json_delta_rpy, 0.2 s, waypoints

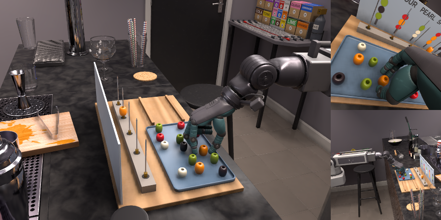R 654 -237 35, 9 11 -99, 81 -59 1, 26, tips 15 27 122, 24 68 123, 6 68 123, -9 32 79, -18 32 70. Base. Camera 1088 220 471, -50 -73 -47, -84 55 4

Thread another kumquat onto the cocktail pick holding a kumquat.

{"arm": {"grip": 0.19, "thumb": {"thumb_x": 0.0, "thumb_y": 4.5, "thumb_z": 0.0}, "index": {"index_x": 0.0, "index_y": -4.7, "index_z": 0.0}, "middle": {"middle_x": 0.0, "middle_y": -3.5, "middle_z": 0.0}, "ring": {"ring_x": 0.0, "ring_y": -0.5, "ring_z": -1.2}, "little": {"little_x": 0.2, "little_y": 0.1, "little_z": 0.4}}, "base": {"forward": -0.1, "left": -0.1, "turn_left": 0.0}}
